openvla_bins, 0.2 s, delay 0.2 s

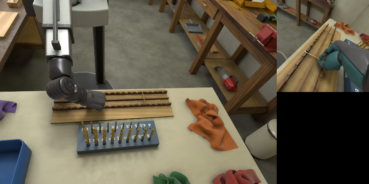R -189 52 767, -19 41 89, 98 -3 22, 0, tips 21 40 122, 22 56 121, 6 29 74, -9 26 81, -17 28 71. Base. Camera 1468, 15 -64 -75

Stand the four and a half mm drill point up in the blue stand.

129 123 122 128 128 128 0 128 128 128 128 128 128 128 128 128 128 128 128 128 128 128 128 128 128
